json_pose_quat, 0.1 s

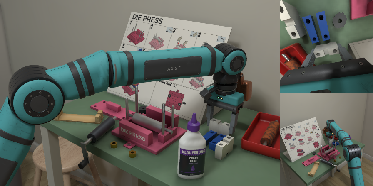R 705 -583 32, -1 0 -100, 26 97 0, 69. Camera -274 -767 578, 82 40 -41, 43 -90 -1
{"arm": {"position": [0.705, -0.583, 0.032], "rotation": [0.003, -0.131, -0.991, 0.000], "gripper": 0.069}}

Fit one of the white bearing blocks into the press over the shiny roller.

{"arm": {"position": [0.704, -0.582, 0.042], "gripper": 0.059}}
